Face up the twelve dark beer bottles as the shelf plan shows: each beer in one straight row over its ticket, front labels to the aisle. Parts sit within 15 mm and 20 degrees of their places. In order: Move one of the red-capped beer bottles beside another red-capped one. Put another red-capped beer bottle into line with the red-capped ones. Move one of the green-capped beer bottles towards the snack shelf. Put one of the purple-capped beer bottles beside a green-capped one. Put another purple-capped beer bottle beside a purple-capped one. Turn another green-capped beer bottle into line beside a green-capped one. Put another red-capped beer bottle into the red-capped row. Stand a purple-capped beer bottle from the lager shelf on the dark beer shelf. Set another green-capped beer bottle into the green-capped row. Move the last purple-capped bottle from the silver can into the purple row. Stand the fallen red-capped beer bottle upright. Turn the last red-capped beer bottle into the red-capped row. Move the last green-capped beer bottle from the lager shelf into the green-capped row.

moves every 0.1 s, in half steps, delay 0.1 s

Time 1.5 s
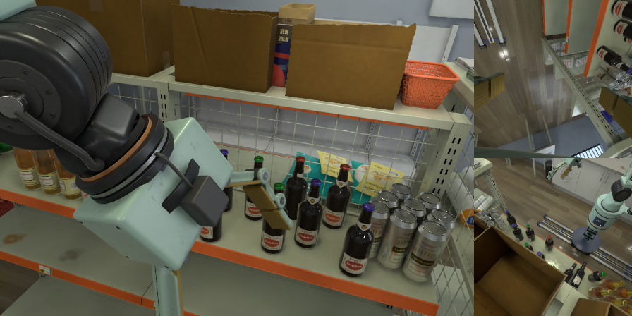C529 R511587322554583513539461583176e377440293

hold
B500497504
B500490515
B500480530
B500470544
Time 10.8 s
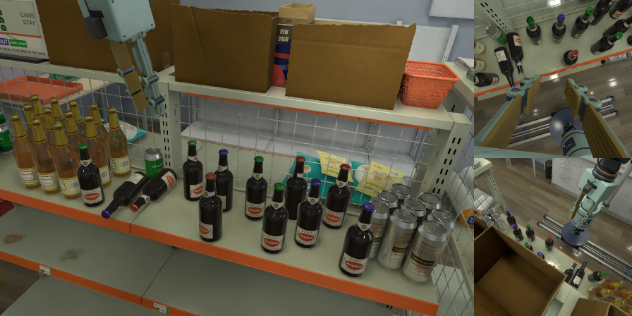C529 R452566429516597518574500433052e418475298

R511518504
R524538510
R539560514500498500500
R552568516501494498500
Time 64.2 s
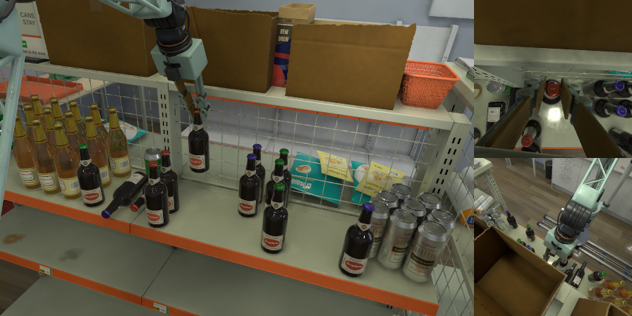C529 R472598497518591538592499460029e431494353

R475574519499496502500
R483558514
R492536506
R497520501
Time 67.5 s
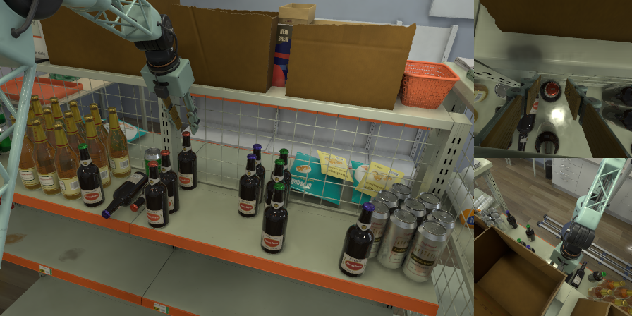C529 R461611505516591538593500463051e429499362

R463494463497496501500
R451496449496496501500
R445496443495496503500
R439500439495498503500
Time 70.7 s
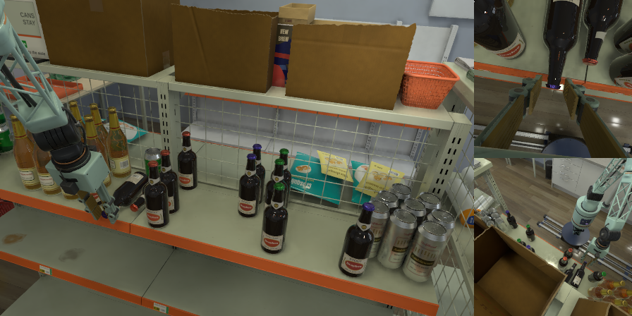C529 R405664451508596528596500473044e406493352

R500500500500500500467
R500500500
hold
hold
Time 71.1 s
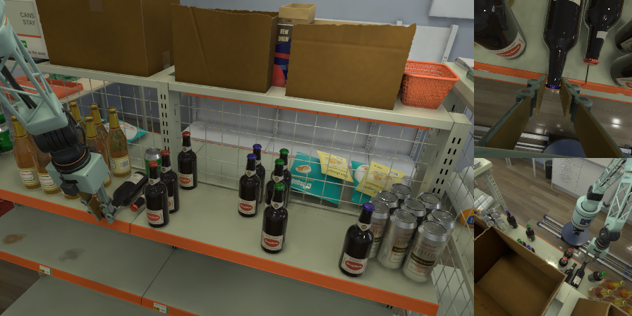C529 R405665451508595529596500473029e406493352

hold
R500486500
R500470500
R501444498
R500426494
R495412482
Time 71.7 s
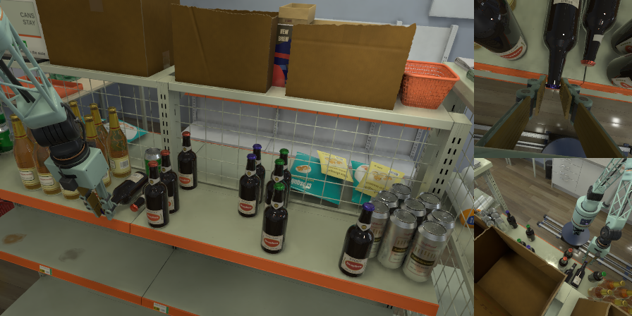C529 R405659451508595529596500473029e406491348

R493406475
R492400472
R495402477
R500406500
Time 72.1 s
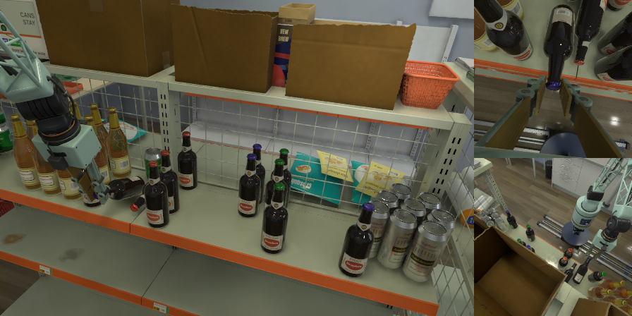C529 R403641447508595529596500473029e407484332

R506414527
R515434559500500500500
R521456580
R525476596
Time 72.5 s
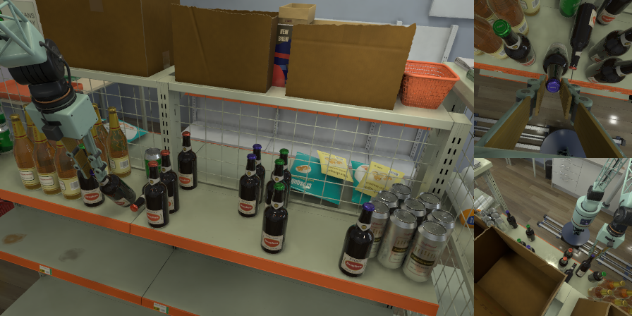C529 R405622452508596528596500473029e409483329

R526484598505500497500
R524494589
R522502576
R518506556
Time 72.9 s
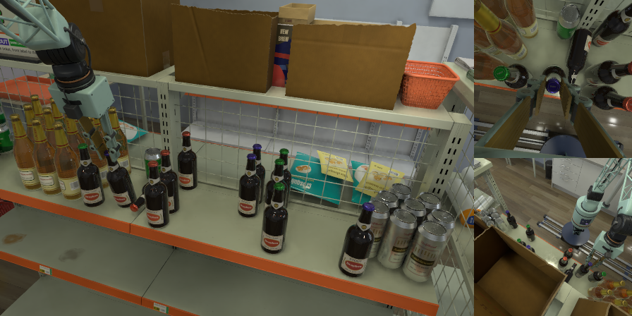C529 R410618471508596528596500473029e410488342

R511506539
R505506518
hold
hold
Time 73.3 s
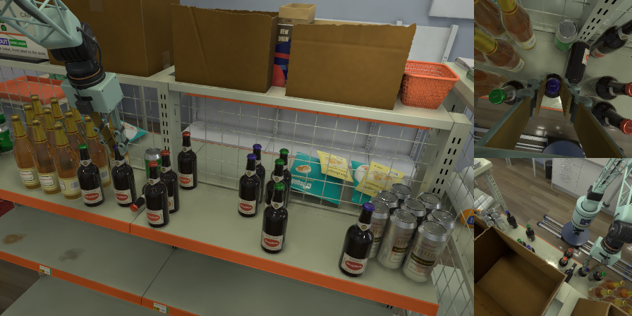C529 R412619477508595529596500473029e411489345

R500494500
R500480500
R499452502
R500424500
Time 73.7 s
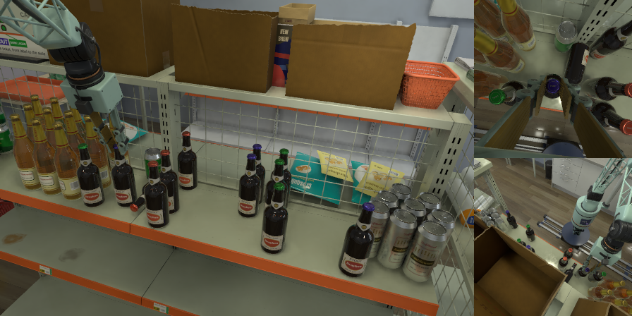C529 R412618477508595530596500473029e411489345

R500400500500502500500
R503384499
R509378497500504500500
R519380491
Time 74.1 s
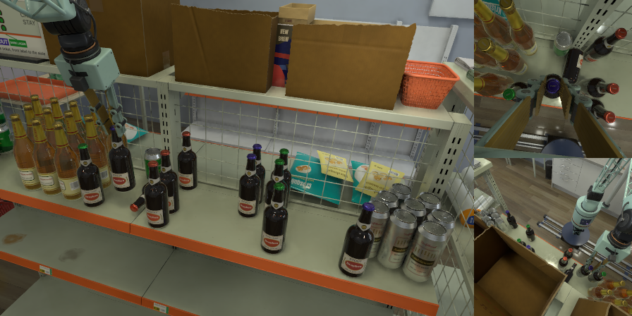C529 R412597477509595530596500472029e411486337

R532388485
R541392477500504500500
R553402471
R563410467501504498500
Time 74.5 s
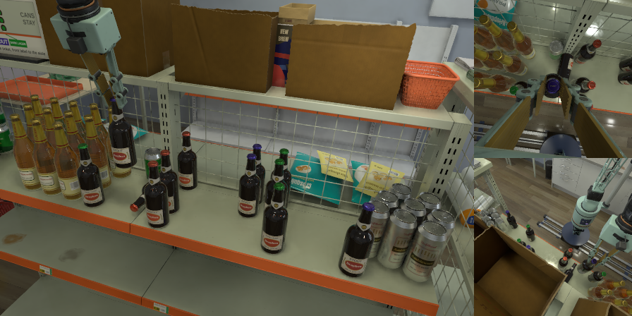C529 R418577474509595530596501471029e413484332

R576420459
R582430452499504497500
R588456448
R588480448499504497500
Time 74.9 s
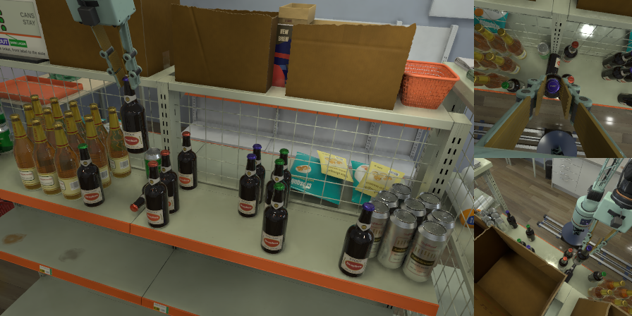C529 R434559465509595530595501469029e418480320

R585498449499504497500
R586500447499506497500
R586502447
R587508450499504497500
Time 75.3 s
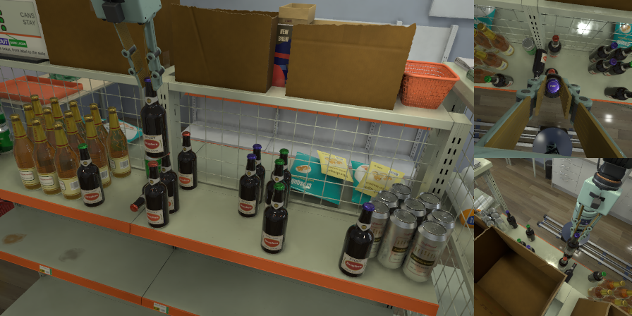C529 R449559455509595530594501467029e421478314

R588522454499504497500
R589538457
R592552460497504495500
R592558466
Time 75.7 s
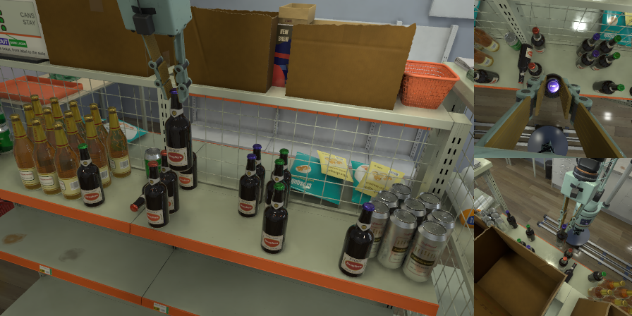C529 R470566444509595530594502465029e425477307

R592562474499506496500
R593568485
R588574500499504497500
R584580514499504497500
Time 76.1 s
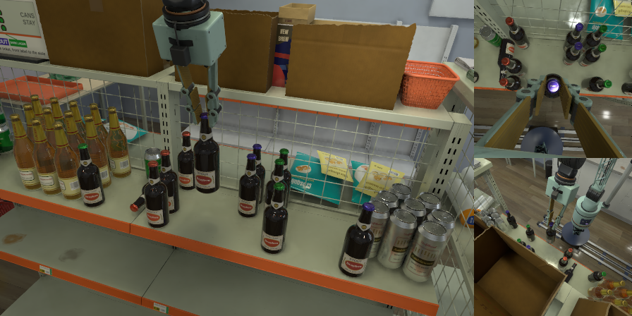C529 R486577440511595529593501463029e429478309

R574586523
R563588526501504496500
R549594530501504496500
R537592530501504496500
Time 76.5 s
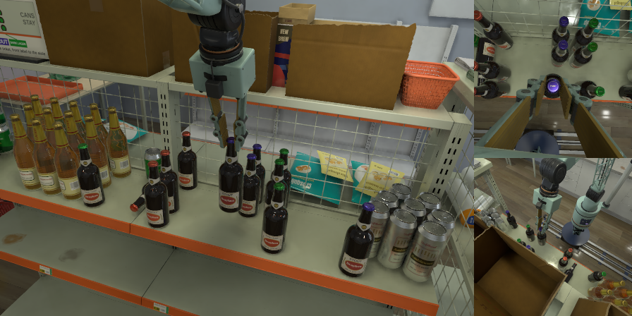C529 R503598444511595528592501461029e440483323

R525578529501504496500
R514560521
R505538512
R500520506503502499500
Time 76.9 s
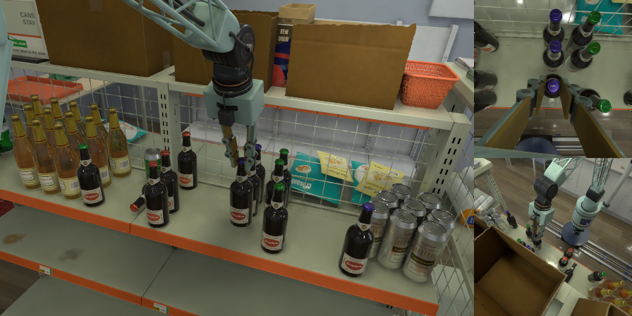C529 R508614449513595528591500459029e445486331

R497506501
hold
hold
hold
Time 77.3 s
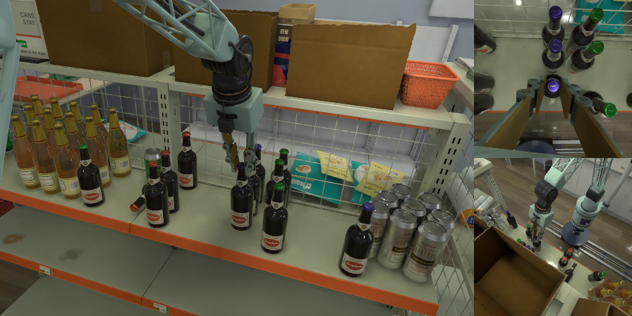C529 R508616449513595528591500458029e445486331

hold
R502500501
R504502501
R505504504
R503504503
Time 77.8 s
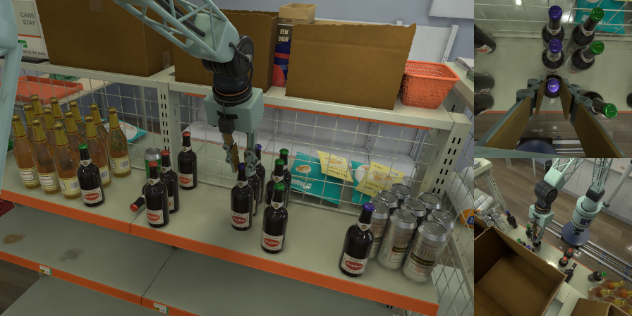C529 R509617450513595528591500458029e445487332

R503504503
R503504503
R502504501
R500506500500500500523
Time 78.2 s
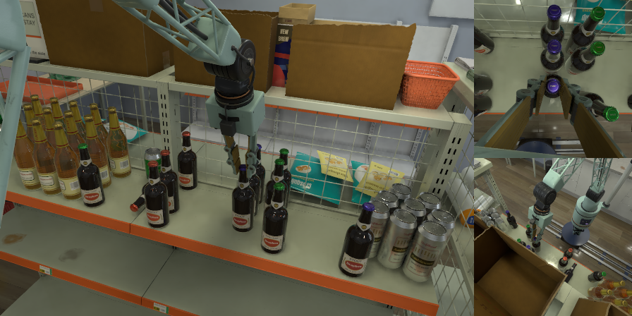C529 R510619451513595528591500458029e446488333

R499504497
hold
hold
hold
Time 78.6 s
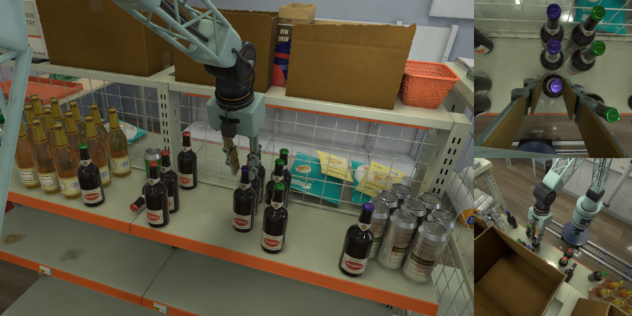C529 R510619450513595528591500458048e446488334

hold
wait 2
R500486500
R500468500
R500450500500502500500
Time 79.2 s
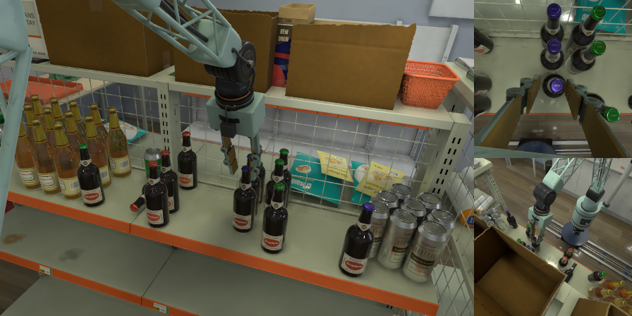C529 R510618451513595528591500458052e446487333

R503448499500504500500
R511456493500506500500
R521468481500506500500
R534480471500508500500
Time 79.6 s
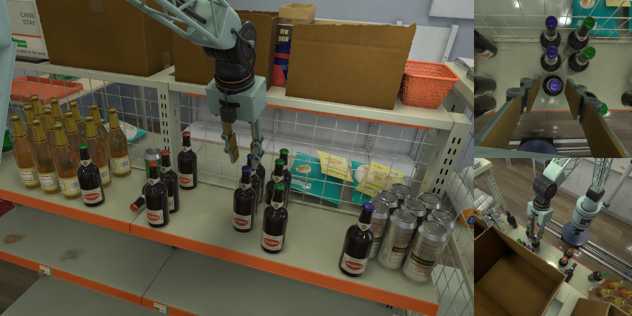C529 R511608449514595528589500455052e444486329

R548486461500512500500
R562494450500514500500
R569498442501512498500
R565500445501510498500
